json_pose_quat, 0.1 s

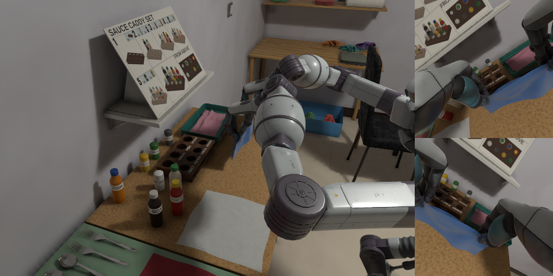R 772 -182 160, 14 1 -99, 99 0 14, 0, tips 21 42 155, 30 60 154, 6 59 153. L 775 7 159, 13 0 -99, -99 0 -13, 0, tips 20 -44 155, 28 -62 155, 6 -59 153. Base. Camera 525 982 768, 30 -79 -53, -94 -35 0
{"right": {"position": [0.772, -0.182, 0.160], "rotation": [0.047, 0.706, 0.704, 0.051], "gripper": 0.000, "thumb": [0.021, 0.042, 0.155], "index": [0.030, 0.060, 0.154], "middle": [0.006, 0.059, 0.153]}, "left": {"position": [0.775, 0.007, 0.159], "rotation": [0.048, -0.707, 0.704, -0.046], "gripper": 0.000, "thumb": [0.020, -0.044, 0.155], "index": [0.028, -0.062, 0.155], "middle": [0.006, -0.059, 0.153]}, "base": [0.000, 0.000, 0.000]}

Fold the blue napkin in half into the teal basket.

{"right": {"position": [0.779, -0.211, 0.162], "rotation": [0.058, 0.706, 0.704, 0.059], "thumb": [0.025, 0.079, 0.140], "index": [0.028, 0.042, 0.145], "middle": [0.007, 0.052, 0.150]}, "left": {"position": [0.782, -0.021, 0.162], "rotation": [0.058, -0.706, 0.703, -0.057], "thumb": [0.025, -0.081, 0.140], "index": [0.029, -0.042, 0.146], "middle": [0.007, -0.051, 0.150]}}
